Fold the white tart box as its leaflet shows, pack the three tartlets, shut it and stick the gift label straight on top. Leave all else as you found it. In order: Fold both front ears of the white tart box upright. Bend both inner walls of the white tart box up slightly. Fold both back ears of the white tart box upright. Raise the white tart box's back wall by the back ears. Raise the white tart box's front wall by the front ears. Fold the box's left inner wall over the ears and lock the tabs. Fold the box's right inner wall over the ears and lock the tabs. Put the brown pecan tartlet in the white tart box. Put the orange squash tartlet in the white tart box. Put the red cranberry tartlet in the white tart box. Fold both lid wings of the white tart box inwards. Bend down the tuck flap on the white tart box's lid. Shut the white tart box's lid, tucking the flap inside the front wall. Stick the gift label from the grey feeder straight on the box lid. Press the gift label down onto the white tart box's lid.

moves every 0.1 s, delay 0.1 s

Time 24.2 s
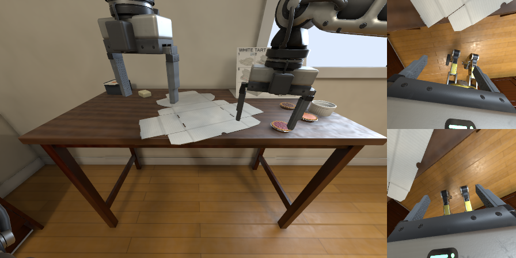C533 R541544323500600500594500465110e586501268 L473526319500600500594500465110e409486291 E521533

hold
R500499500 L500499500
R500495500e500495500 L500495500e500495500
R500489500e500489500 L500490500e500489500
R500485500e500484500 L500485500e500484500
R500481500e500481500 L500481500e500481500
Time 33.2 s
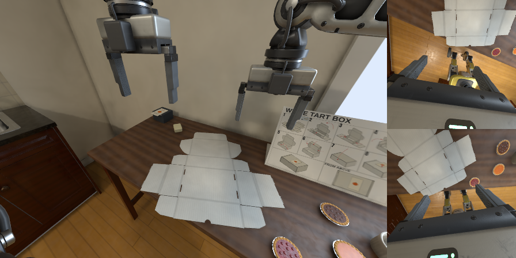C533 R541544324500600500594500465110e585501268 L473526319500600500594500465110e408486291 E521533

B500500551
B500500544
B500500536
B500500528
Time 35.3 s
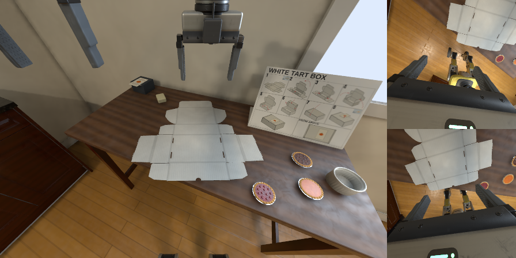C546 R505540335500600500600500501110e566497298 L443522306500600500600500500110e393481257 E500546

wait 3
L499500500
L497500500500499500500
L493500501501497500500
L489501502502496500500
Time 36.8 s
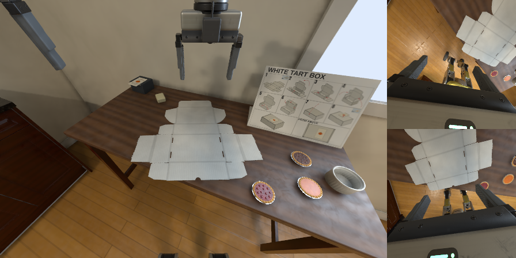C546 R505540335500600500600500501110e566497298 L420526307502600507595496530110e383488243 E500546

L466517496502487497500e485519480
L468520495501488497500e485522482
L470524495500489496500e485525484
L474529495499490495500e485527486
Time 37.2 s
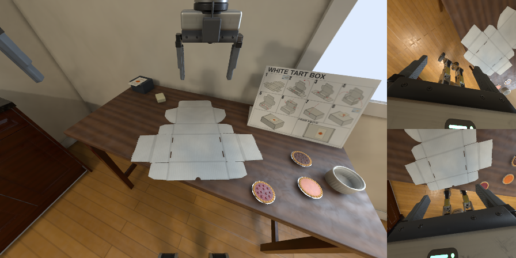C546 R505540335500600500600500501110e566497298 L406535305507599509588490546110e376498235 E500546

L479533495499491494500e486530488
L484535496499492494500e488532491
L491537498498494494500e489534496
L498539500497496494500e491533502
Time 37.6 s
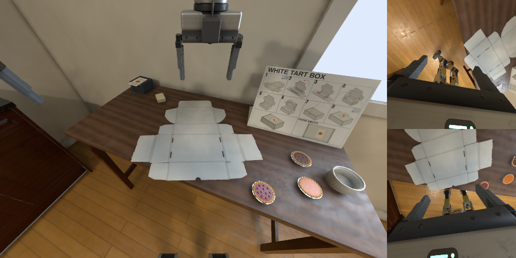C546 R505540335500600500600500501110e566497298 L399548304514599509581483556110e371508232 E500546

L505540502497498494500e492534503
L512540503498500494500e494534507
L518538505498502495500e496532513
L524536507497504496500
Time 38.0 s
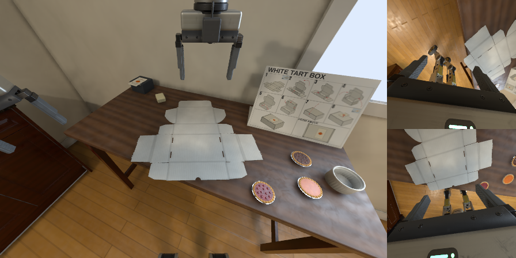C546 R505540335500600500600500501110e566497298 L404567305524597506579477557110e368527235 E500546

L529534507497506497500e499530522
Re500498499 L532531507498508498500e502524524
L534527507499509499500e504519526
L536524507500510500500e506515529
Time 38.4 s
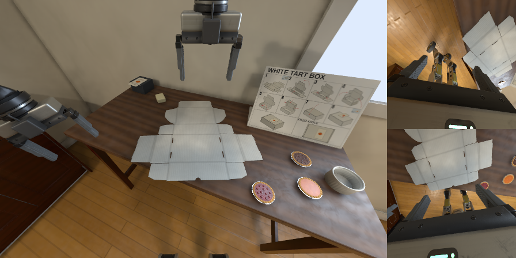C546 R505540335500600500600500501110e566496298 L417580308527596500584476549110e369538245 E500546

L536521505500511502500e507511529
L534518504500511503500e509510530
L532516503501511504500e509506528
L529514502502511504500e510503526
